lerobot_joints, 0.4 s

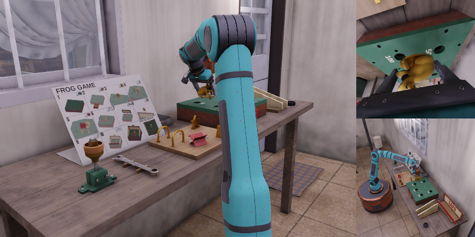R joints -16 14 88 -28 60 61, 864 138 942, 43 -30 -85, 57 82 -1, 92. Base. Camera -584 81 1224, 95 13 -28, 13 -99 -3
{"j1.pos": -16.2, "j2.pos": 13.9, "j3.pos": 88.1, "j4.pos": -28.3, "j5.pos": 59.9, "j6.pos": 61.1, "grip.pos": 83, "forward.pos": 0.0, "left.pos": 0.0, "turn_left.pos": 0.0}

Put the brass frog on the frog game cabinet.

{"j1.pos": -12.1, "j2.pos": 22.4, "j3.pos": 75.9, "j4.pos": -26.4, "j5.pos": 61.0, "j6.pos": 55.8, "grip.pos": 74, "forward.pos": 0.2, "left.pos": 0.0, "turn_left.pos": 0.0}
